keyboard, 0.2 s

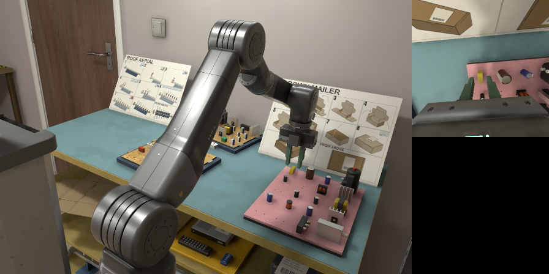R 308 512 966, 0 100 0, 85 0 -53, 28. Base. Camera 568, 1 41 91, 100 -3 0

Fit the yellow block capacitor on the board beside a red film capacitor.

> f16
